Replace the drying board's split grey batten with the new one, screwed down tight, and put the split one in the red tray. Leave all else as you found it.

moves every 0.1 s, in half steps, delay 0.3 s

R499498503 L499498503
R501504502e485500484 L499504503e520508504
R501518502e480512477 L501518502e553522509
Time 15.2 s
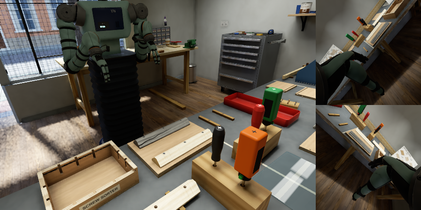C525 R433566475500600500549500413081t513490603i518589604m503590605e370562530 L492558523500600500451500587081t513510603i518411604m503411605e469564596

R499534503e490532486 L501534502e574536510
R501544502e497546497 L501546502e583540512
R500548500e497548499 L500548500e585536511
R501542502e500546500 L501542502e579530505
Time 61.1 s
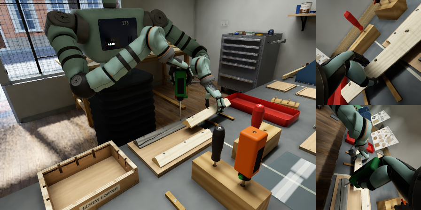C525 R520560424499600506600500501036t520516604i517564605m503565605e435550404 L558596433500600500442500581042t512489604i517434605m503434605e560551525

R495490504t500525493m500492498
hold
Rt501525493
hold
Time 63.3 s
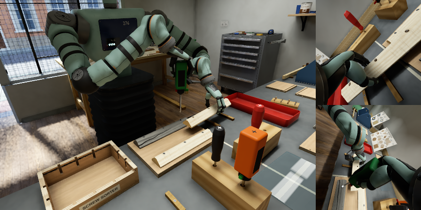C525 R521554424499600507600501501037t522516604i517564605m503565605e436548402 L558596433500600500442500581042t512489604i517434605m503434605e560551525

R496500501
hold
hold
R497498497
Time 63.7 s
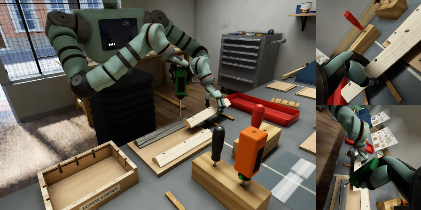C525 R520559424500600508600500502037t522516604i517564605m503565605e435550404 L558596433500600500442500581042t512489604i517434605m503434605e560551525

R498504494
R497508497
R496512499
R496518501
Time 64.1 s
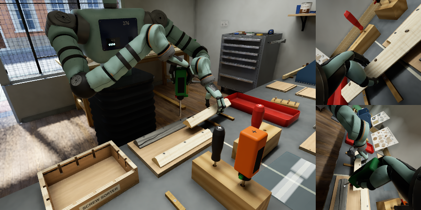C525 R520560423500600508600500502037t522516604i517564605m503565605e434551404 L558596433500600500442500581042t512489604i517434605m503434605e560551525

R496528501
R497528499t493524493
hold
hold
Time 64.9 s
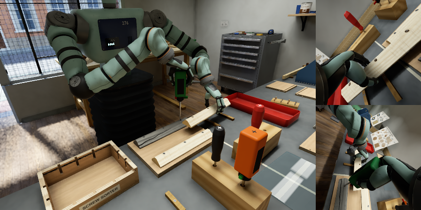C525 R520561423501600509600499501036t522516604i517564604m503564604e434552404 L558596433500600500442500581042t512489604i517434605m503434605e560551525

R497520499
hold
R496516499
R496514501
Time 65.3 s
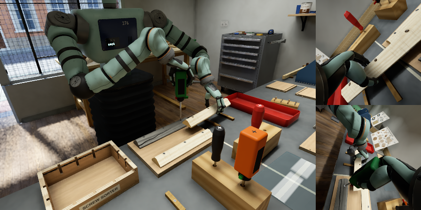C525 R520562423501600509600499501036t521516604i516564604m503564604e434552404 L558596433500600500442500581042t512489604i517434605m503434605e560551525

hold
R496514501
hold
R497512499
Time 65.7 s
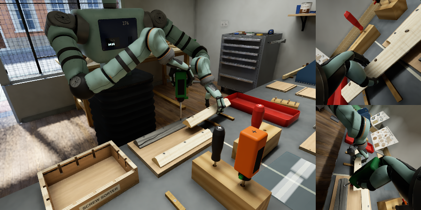C525 R520561423501600508600499501036t521516604i516564604m503564604e434552404 L558596433500600500442500581042t512489604i517434605m503434605e560551525

hold
hold
R496512501
hold
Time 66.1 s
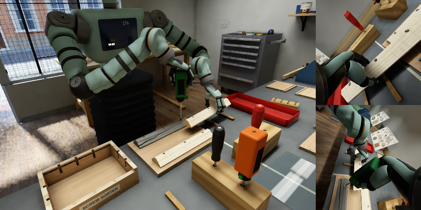C525 R520561423501600508600499501036t521516604i516564604m503565604e434552404 L558596433500600500442500581042t512489604i517434605m503434605e560551525

hold
hold
R498476501e510490499
R498448501
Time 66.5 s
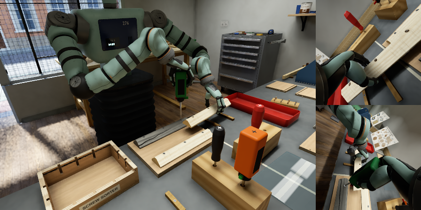C525 R520561423501600508600499501036t521516604i516564604m503565604e434552404 L558596433500600500442500581042t512489604i517434605m503434605e560551525

R498454501
hold
Rt500525493
hold
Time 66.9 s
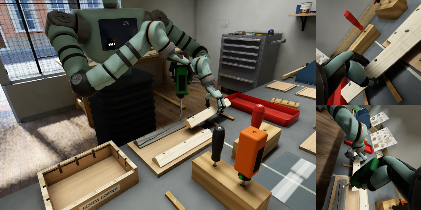C525 R521555423500600508600500501037t517515604i517564605m503566605e436548403 L558596433500600500442500581042t512489604i517434605m503434605e560551525

hold
Rt502525493
hold
hold
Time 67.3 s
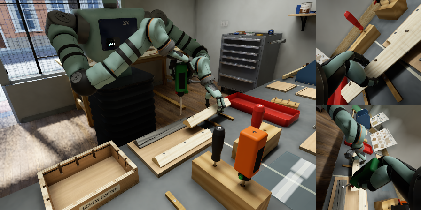C525 R520554423500600508600500502037t517515604i517564605m503566605e436548403 L558596433500600500442500581042t512489604i517434605m503434605e560551525

R495502506
R496512508503500501500
R497514505
R499510503
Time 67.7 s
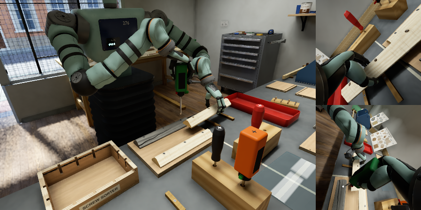C525 R521555423500600508600500502037t519515604i517564605m503566605e436548403 L558596433500600500442500581042t512489604i517434605m503434605e560551525

R498504501
hold
R496496501t501525493
hold
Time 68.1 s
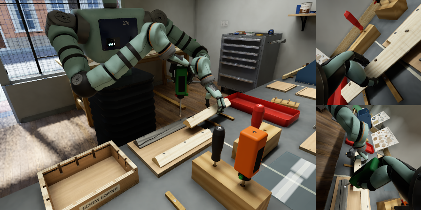C525 R521558424499600509600501502037t519516604i517564605m503566605e435550404 L558596433500600500442500581042t512489604i517434605m503434605e560551525

hold
R496498499498500501500
R494500500497500499500
R494500502497500499500
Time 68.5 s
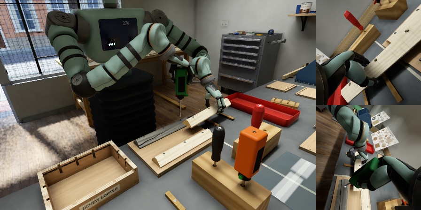C525 R521558424499600509600501502037t520516604i517564605m503565605e435550404 L558596433500600500442500581042t512489604i517434605m503434605e560551525

R496498501
hold
Rt501525493
hold
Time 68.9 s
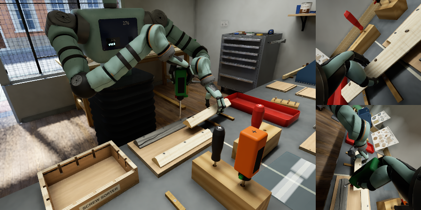C525 R520559424499600508600501502037t520516604i517564605m503565605e435551404 L558596433500600500442500581042t512489604i517434605m503434605e560551525

hold
R497496499
R499498496
R499504496
R497512499
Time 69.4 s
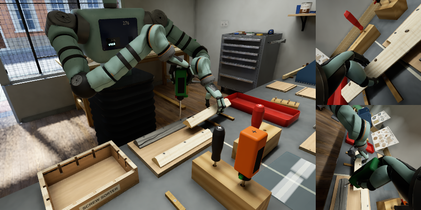C525 R520559424499600508600501502037t521516604i517564605m503565605e435551404 L558596433500600500442500581042t512489604i517434605m503434605e560551525

R496516501
R496520501
R496518501
Rt493524494
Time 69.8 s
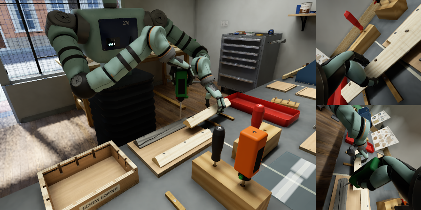C525 R521561423500600508600500502036t522516604i517564605m503565605e434552405 L558596433500600500442500581042t512489604i517434605m503434605e560551525

hold
R497510499
R497480499
R498450501e517476488
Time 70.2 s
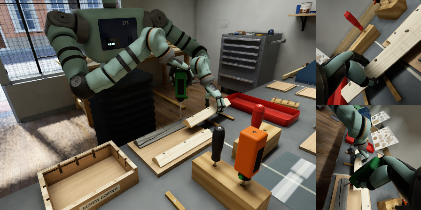C525 R520561424500600507600500501036t523516604i516564605m503564604e434552405 L558596433500600500442500581042t512489604i517434605m503434605e560551525

R496452501
R495476504t500525493
hold
hold
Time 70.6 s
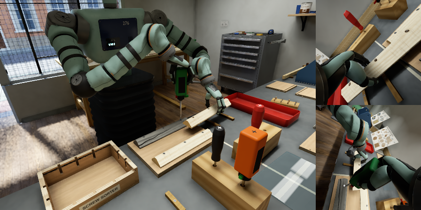C525 R521557423499600508600500501037t517515604i517564605m503566605e436549403 L558596433500600500442500581042t512489604i517434605m503434605e560551525

Rt502525493
hold
hold
hold
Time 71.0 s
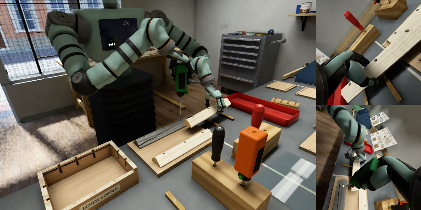C525 R520555423499600508600501502037t517515604i517564605m503566605e436548403 L558596433500600500442500581042t512489604i517434605m503434605e560551525

R497502503
R497510503502500499500
R497514503t502525493
R497512503
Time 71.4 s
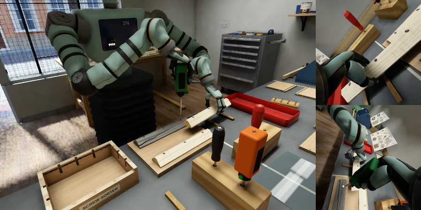C525 R521555423499600508600501502037t519515604i517564605m503565605e436548403 L558596433500600500442500581042t512489604i517434605m503434605e560551525

hold
hold
hold
R497500499
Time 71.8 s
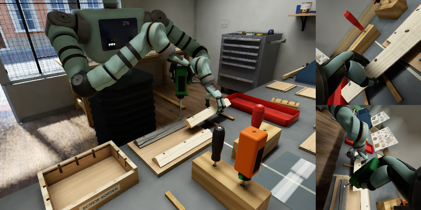C525 R521558424499600508600501502037t521515604i517564605m503565605e435550404 L558596433500600500442500581042t512489604i517434605m503434605e560551525

R497506497
R497510497
R496512499
R496516501
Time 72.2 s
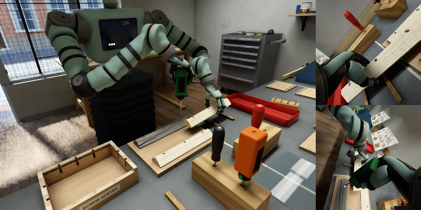C525 R521559424499600508600501502037t521516604i517564605m503565605e435551404 L558596433500600500442500581042t512489604i517434605m503434605e560551525

R496522501
Rt495525493
R499520498
hold
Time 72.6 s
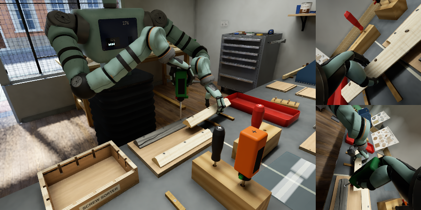C525 R521561424500600508600500502036t521516604i517564605m503565605e434552405 L558596433500600500442500581042t512489604i517434605m503434605e560551525

hold
R496516501
hold
hold
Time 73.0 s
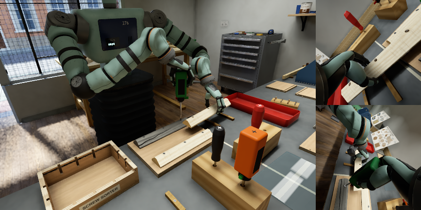C525 R521561423500600509600500501036t521516604i517564605m503565604e434552405 L558596433500600500442500581042t512489604i517434605m503434605e560551525

hold
hold
hold
hold
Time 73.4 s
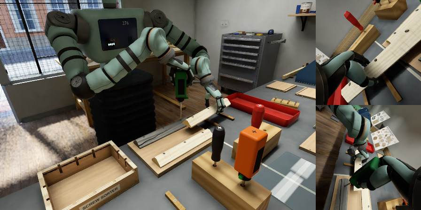C525 R521561424500600509600500501036t521516604i516564605m503565604e434552405 L558596433500600500442500581042t512489604i517434605m503434605e560551525

hold
hold
hold
hold
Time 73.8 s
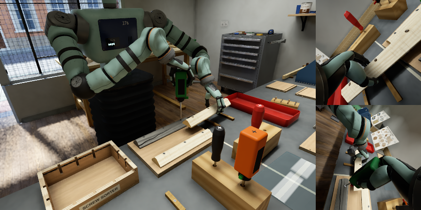C525 R521561424500600509600500501036t521516604i516564605m503565604e434552405 L558596433500600500442500581042t512489604i517434605m503434605e560551525

hold
hold
Lm501511498
hold
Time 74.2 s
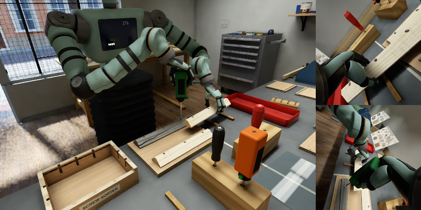C525 R521561424500600509600500501036t521516604i516564605m503565604e434552405 L558596433500600500442500581042t512489604i517434605m503434605e560551525

hold
hold
hold
hold
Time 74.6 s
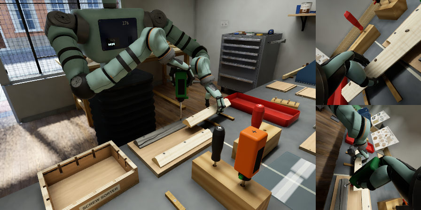C525 R521561424500600509600500501036t521516604i516564605m503565604e434552405 L558596433500600500442500581042t512488604i517434605m504434605e560551525

hold
hold
hold
hold
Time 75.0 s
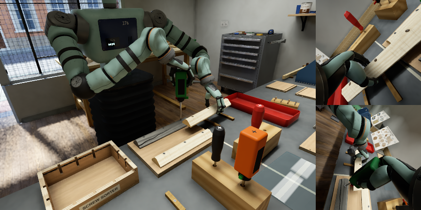C525 R521561424500600509600500501036t521516604i516564605m503565604e434552405 L558596433500600500442500581042t512488604i517434605m504434605e560551525

hold
hold
hold
hold
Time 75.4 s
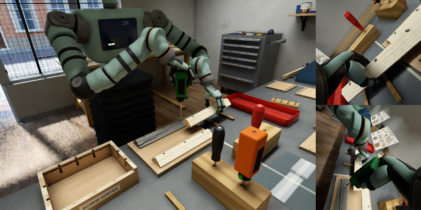C525 R521561424500600509600500501036t521516604i516564605m503565604e434552405 L558596433500600500442500581042t512488604i517434605m504434605e560551525

hold
hold
hold
hold
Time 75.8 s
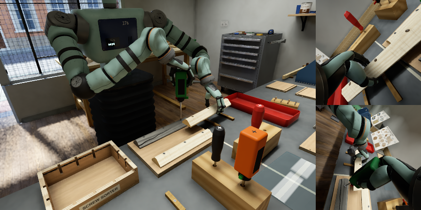C525 R521561424500600509600500501036t521516604i516564605m503565604e434552405 L558596433500600500442500581042t512488604i517434605m504434605e560551525

hold
hold
hold
hold
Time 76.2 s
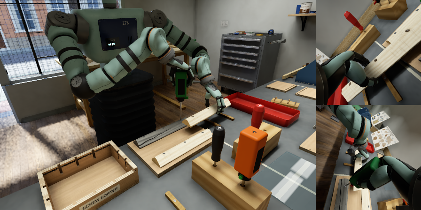C525 R521561424500600509600500501036t521516604i516564605m503565604e434552405 L558596433500600500442500581042t512488604i517434605m504434605e560551525

R497510499 Lt503471493m500512498
R498506501
R496506501
R496506501
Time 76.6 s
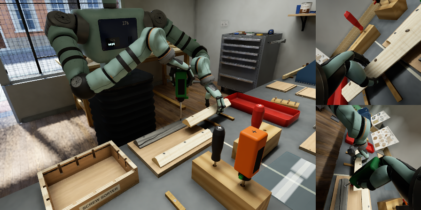C525 R521561424500600509600500501036t521516604i516564605m503565604e434552405 L558596433500600500442500581042t512489604i517434605m504434606e560551525

hold
hold
hold
R496490499
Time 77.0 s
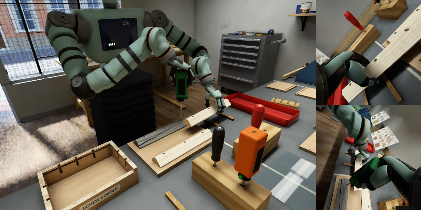C525 R521561424500600509600500501036t520516604i517564605m503565604e434552405 L558596433500600500442500581042t513489604i517434605m504434606e560551525

R496476499
R498476501
hold
hold
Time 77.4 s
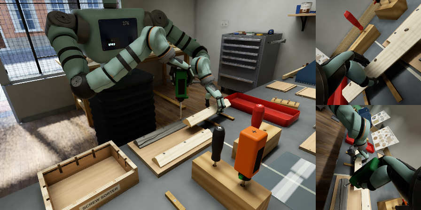C525 R521559423499600509600500501037t518516604i517564605m503566605e435551404 L558596433500600500442500581042t513489604i517434605m504434606e560551525

Rt500524493
R496496501
R496500501
R496502501
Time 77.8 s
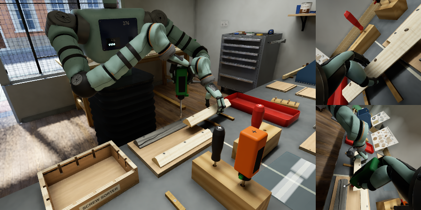C525 R521558424499600508600500502037t518516604i517564605m503566605e435550403 L558596433500600500442500581042t513489604i517434605m504434606e560551525

R496500501
hold
Rt501525493
hold
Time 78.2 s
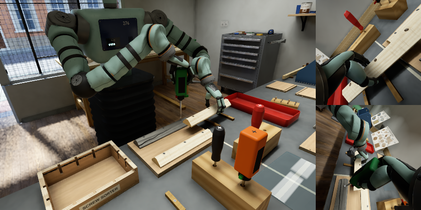C525 R521559424499600509600501502037t518516604i517564605m503566605e435550404 L558596433500600500442500581042t513489604i517434605m504434606e560551525

hold
R497496503
R495498506
R495502504
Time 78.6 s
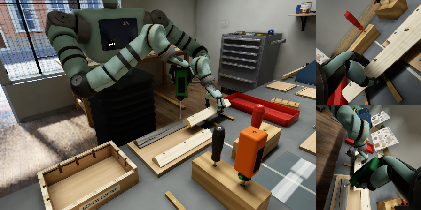C525 R520559424499600508600500502037t519516604i517564605m503565605e435550404 L558596433500600500442500581042t513489604i517434605m504434606e560551525

R496504501
R498504501
R496502501
R496502501
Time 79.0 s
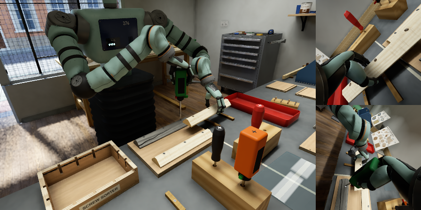C525 R520560424500600508600500501037t520516604i517564605m503565605e434551404 L558596433500600500442500581042t513489604i517434605m504434606e560551525

hold
hold
hold
R498498501
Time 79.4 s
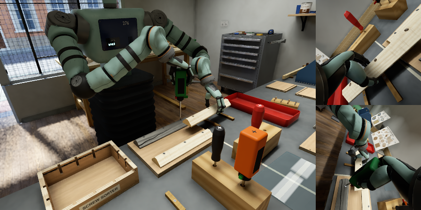C525 R520560424500600508600500501036t520516604i517564605m503565605e434551404 L558596433500600500442500581042t513489604i517434605m504434606e560551525

R497494499e502504506
R497494499e502504506
R499494498t500525493
R497498499
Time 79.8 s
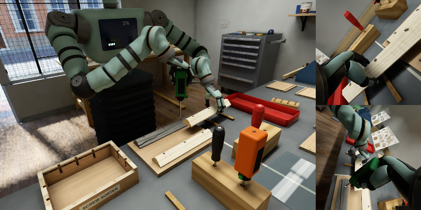C525 R520560424499600508600501502037t520516604i517564605m503565605e435552405 L558596433500600500442500581042t513489604i517434605m504434606e560551525

R496500499
R496500501
R498500501
hold
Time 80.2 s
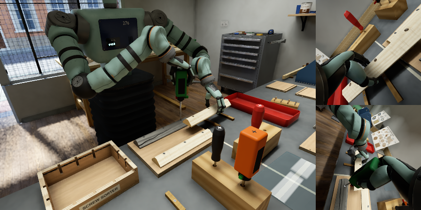C525 R521560424499600508600500502036t521516604i517564605m503565605e435552405 L558596433500600500442500581042t513489604i517434605m504434606e560551525

hold
R496494501
hold
R496492501
hold
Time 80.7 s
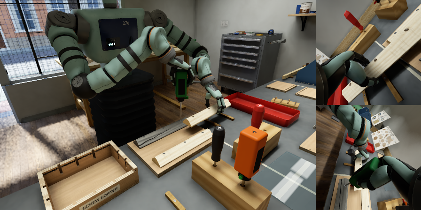C525 R521561424499600508600501502036t521516604i517564605m503565605e435552405 L558596433500600500442500581042t513489604i517434605m504434606e560551525

R498490501
R498490501
R496492501
hold
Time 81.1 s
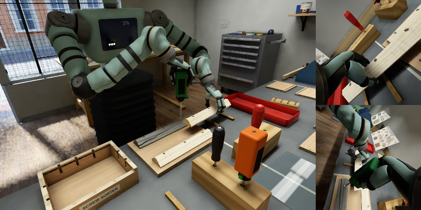C525 R521560424499600508600501502036t521516604i517564605m503565605e435552405 L558596433500600500442500581042t513489604i517434605m504434606e560551525

hold
R496500501
R496504501
R496504501
R496502499
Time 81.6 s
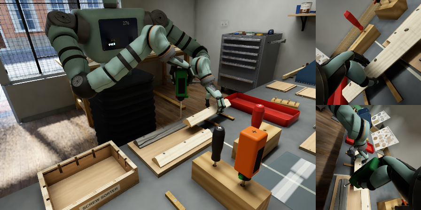C525 R521560424499600508600500502036t521516604i517564605m503565605e435552405 L558596433500600500442500581042t513489604i517434605m504434606e560551525

R496502499t501524493
hold
hold
R498498501
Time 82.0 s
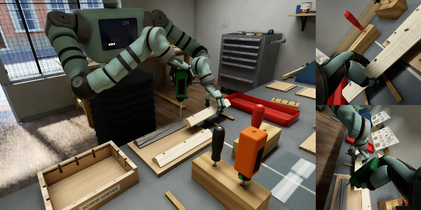C525 R521561424500600508600500502036t521516604i517564605m503565605e434552405 L558596433500600500442500581042t513489604i517434605m504434606e560551525

hold
R498496501
R499496503
R497494503
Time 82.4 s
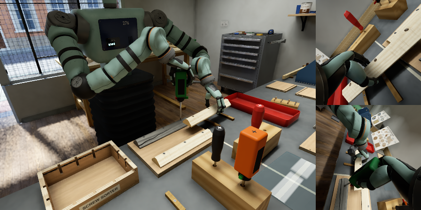C525 R521561423500600508600500501036t522516604i517564605m503565605e434552405 L558596433500600500442500581042t513489604i517434605m504434606e560551525

R494494502
R494494500
R495492497
R497492499
